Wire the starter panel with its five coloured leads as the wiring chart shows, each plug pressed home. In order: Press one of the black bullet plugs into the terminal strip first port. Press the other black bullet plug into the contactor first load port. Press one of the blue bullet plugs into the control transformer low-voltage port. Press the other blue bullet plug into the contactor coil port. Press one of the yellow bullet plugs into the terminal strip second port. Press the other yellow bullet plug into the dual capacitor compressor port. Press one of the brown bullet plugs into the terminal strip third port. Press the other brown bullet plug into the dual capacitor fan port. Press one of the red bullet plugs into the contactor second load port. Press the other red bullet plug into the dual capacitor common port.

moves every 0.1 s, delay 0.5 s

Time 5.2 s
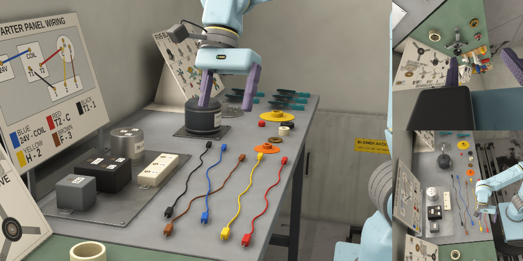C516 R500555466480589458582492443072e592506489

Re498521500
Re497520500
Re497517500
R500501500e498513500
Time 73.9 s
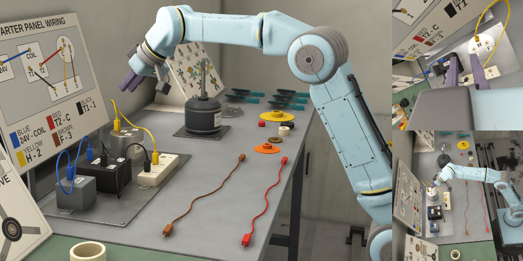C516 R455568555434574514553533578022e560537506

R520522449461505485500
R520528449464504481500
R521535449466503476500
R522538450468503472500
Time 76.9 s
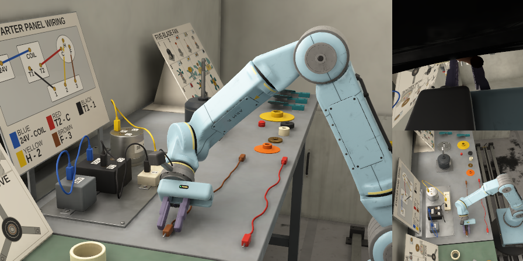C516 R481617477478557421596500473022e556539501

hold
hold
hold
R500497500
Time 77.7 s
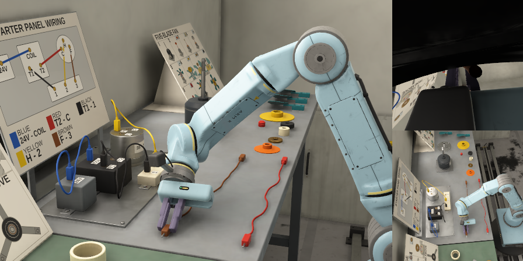C516 R482617477478557421596500473012e555539501

R497467518507500514500
R497464527512499521500
R495465535517499525500
R495467542523498526500
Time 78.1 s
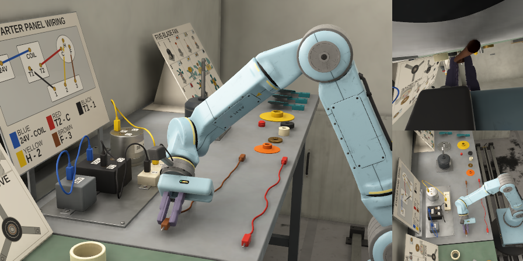C516 R481612478477558422596503473012e559537500

R495469547528498527500
R495474549532497525500
R495481550534496521500
R495490551536495515500
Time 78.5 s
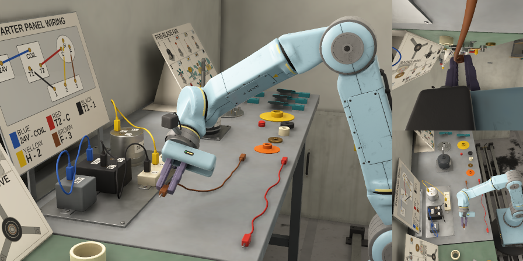C516 R480597489460561432591535478012e571533498

R496496551537494511500
R497499551537493506500
R498501551537492502500
R498504550536491497500
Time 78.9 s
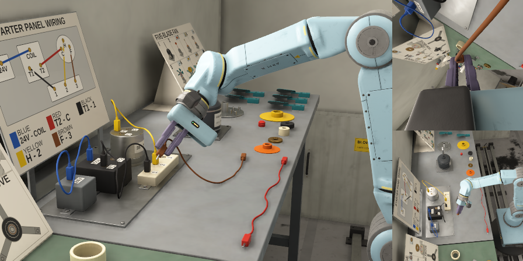C516 R478585510439568460572569508012e581530497

R498506550534491493500
R498511546530491490500
R499517542526491489500
R500524535520493489500
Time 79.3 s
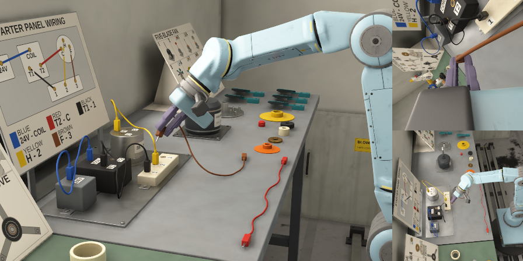C516 R477584532434575493561559552012e581530497

R500530527515494490500
R500530517510496493500
R500526511506498496500
R500518505503499498500
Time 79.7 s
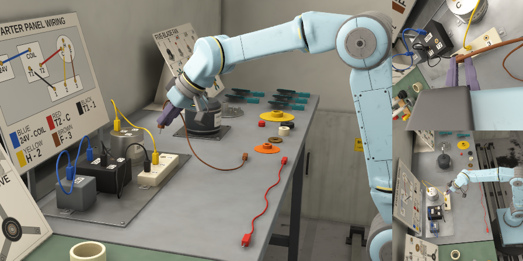C516 R476588552443580519556521580012e574532501

R500512501
hold
hold
hold
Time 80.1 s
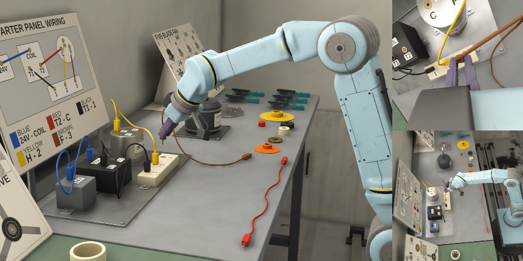C516 R476600561450582529552501585012e567534503

hold
hold
hold
hold
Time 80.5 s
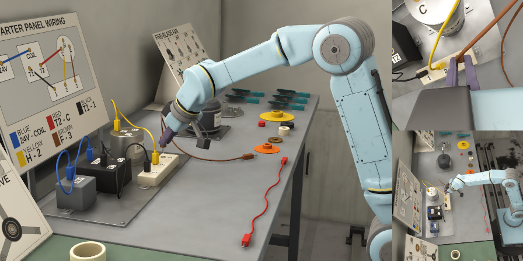C516 R476603562451582530552500585012e566535504

hold
hold
hold
R500502500
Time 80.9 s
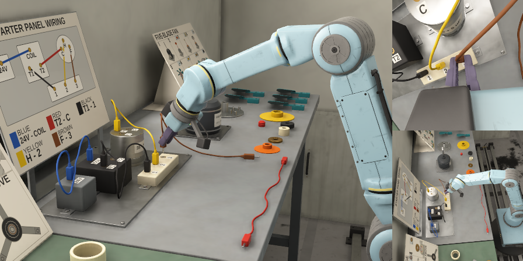C516 R476603561451582530552500585012e566535504

R500504500500500499500
R499506501
R499506501
R500506500500500499500
R500505500
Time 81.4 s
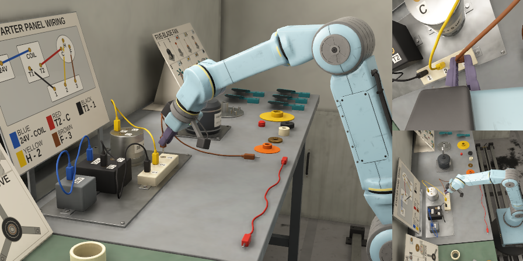C516 R476603561451582530552500585012e566535504

R500506500
R500506500
R500506500499500499500
R500507500
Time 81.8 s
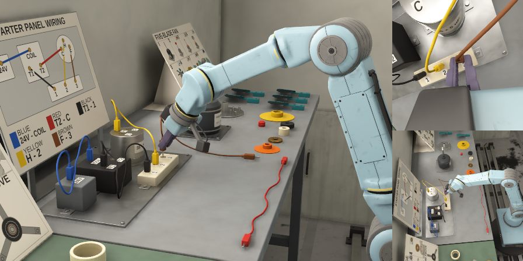C516 R476606562452582530552499585012e565535504

R500507500
R500509500499500499500
R500511500499500498500
R500511500
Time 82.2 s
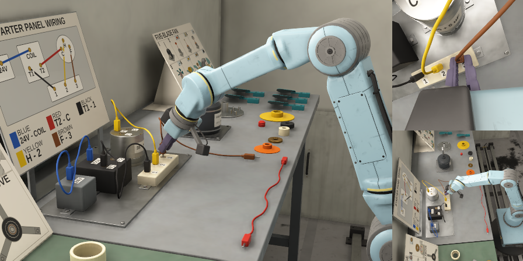C516 R476608562452583530552499585012e564536505

R500511500499500498500
R500510500
R500508500499500499500
R500505500
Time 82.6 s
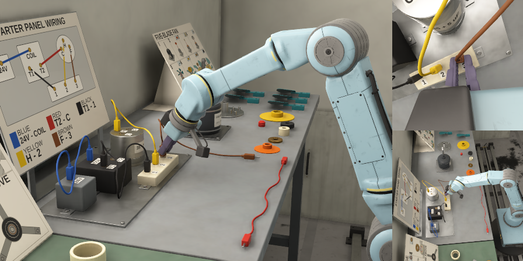C516 R476609562452583529552499586012e564536505

R500503500499500500500
R500500500
R500499500500500500500
hold
hold
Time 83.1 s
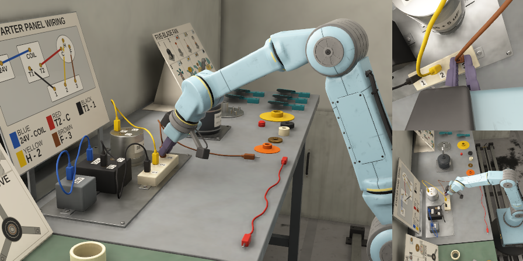C516 R476609562452582530552499586012e564536505

R500499500500500500510
hold
hold
hold
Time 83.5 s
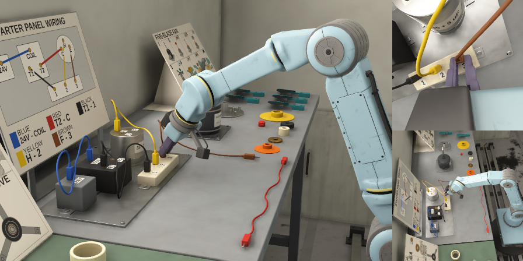C516 R476609562452582530552499586012e564536505

R501499500
R501496500
R503492499
R505485498501500499500
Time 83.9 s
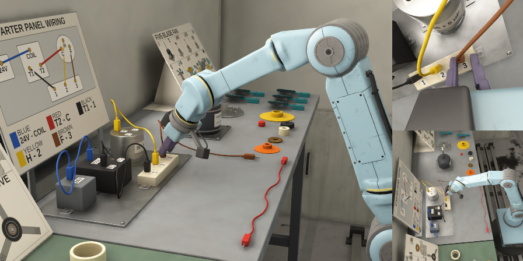C516 R476609562452582530552499586022e564536505

R508479498501500498500
R512479500502500494500
R517482504504500490500
R522489508505500484500
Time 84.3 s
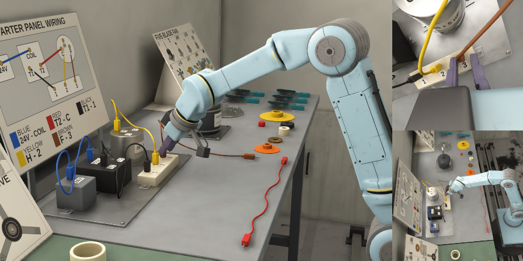C516 R477607561452582530552499586022e565535504

R526495513505500478500
R529500515503500471500
R532502517500500467500e473510504
R531501516496500466500
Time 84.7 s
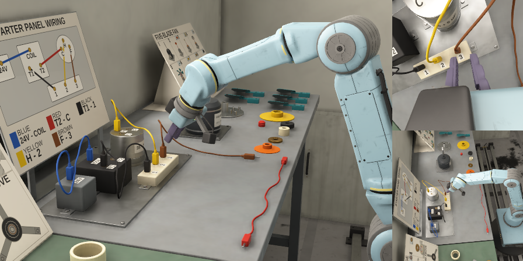C516 R482599561459585533551492585022e569534502

R530501514492500467500e464517508
R531501514488500468500e460521508
R529501511484500470500e461523513
R528502511481500472500
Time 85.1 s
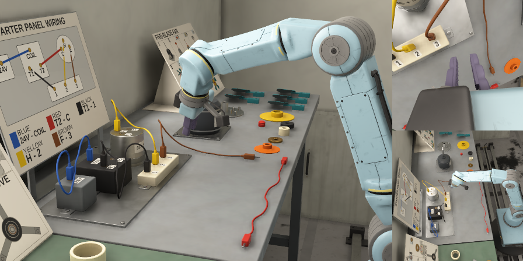C516 R495597568495593536543469585022e563536502

R529506512478501475500
R526510511477502479500
R522516509479502485500
R516520507484502491500
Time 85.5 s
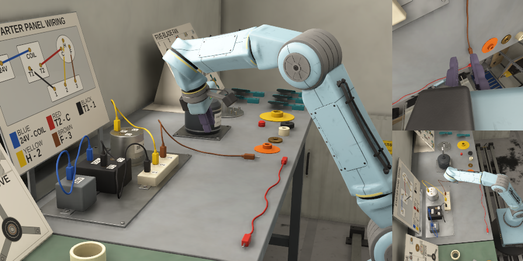C516 R508597573538590521527467590022e547544506

R512519504489501494500
R507517503493501496500
R503511501
R501507501499500500500
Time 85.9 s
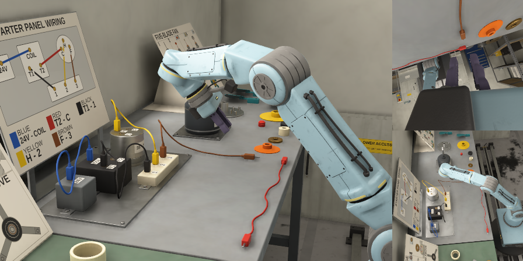C516 R519601578565576493522490597022e537554518

R500503499
hold
hold
hold
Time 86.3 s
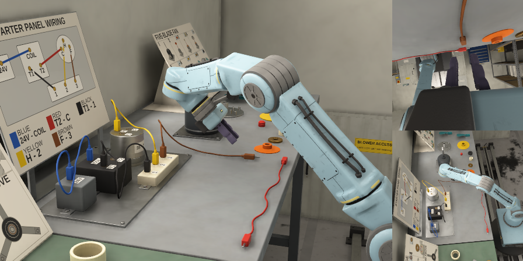C516 R523608579569570483523500597022e535558523

hold
R505502500
R510505499
R517509499500499500500
R521512499
